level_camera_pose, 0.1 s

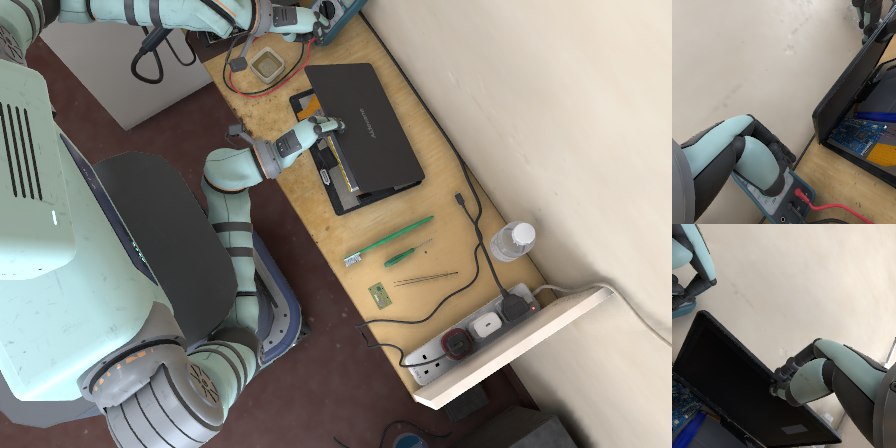R 2 1129 389, 75 56 34, 53 -83 19, 0, tips 12 32 104, 21 40 105, 5 41 103. L -30 1157 560, 41 91 6, -90 41 -12, 0, tips 18 -37 68, 15 -40 105, 5 -37 62. Base. Camera 1242, 0 98 19, 100 0 0
R500782347575556534553417519000t500500500i500500500m500500500 L492789390541591506410541488000t500500500i500500500m500500500 B500500500

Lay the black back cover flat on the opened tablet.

R497787346574557535552418522000t506531483i494485493m498488492
